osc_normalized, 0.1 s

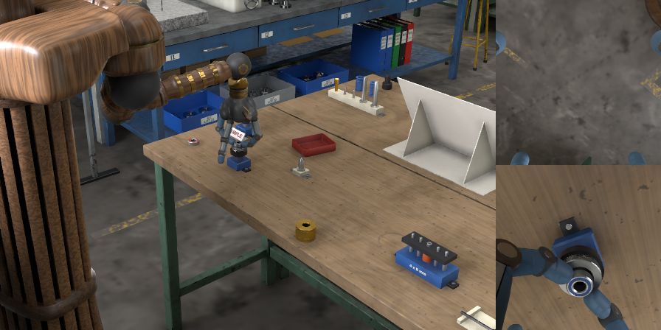R 705 -81 77, 0 0 -100, -15 99 0, 24, tips 0 -22 162, 122 0 174, 0 22 162, -121 0 174. L 446 578 291, 15 -1 -99, -39 -92 -5, 195, tips 0 110 179, 110 0 179, 0 -110 179, -110 0 179. Base. Camera -986 -1338 1094, 72 52 -46, 58 -81 0

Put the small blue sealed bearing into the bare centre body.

[0.000, 0.000, 0.000, 0.000, 0.000, 0.000, 0.91, 0.000, 0.000, 0.000, 0.000, 0.000, 0.000, 0.000, 0.008, 0.005, 0.000, 0.000, 0.000, 0.000, 0.000, 0.000, 0.000, 0.000, 0.000, -1.00, 0.000, 0.000, 0.000, 0.000, 0.000, 0.000, 0.000, 0.000, 0.000, 0.000, 0.000, 0.000, 0.000, 0.000, 0.000]
